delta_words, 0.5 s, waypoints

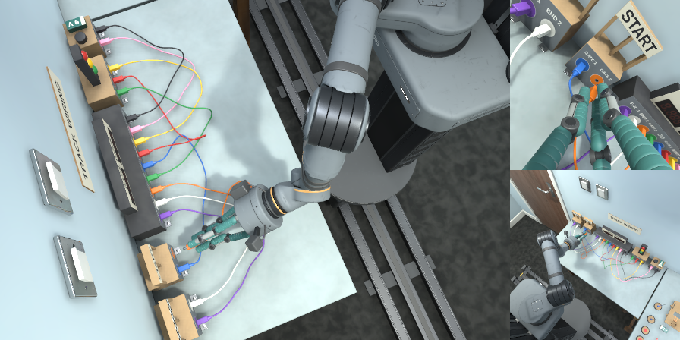R -128 1012 108, -81 47 -34, -43 -88 -18, 14. Base. Camera 1078, 0 96 26, 100 0 0

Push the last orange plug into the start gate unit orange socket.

R left 7 down 18 close 14
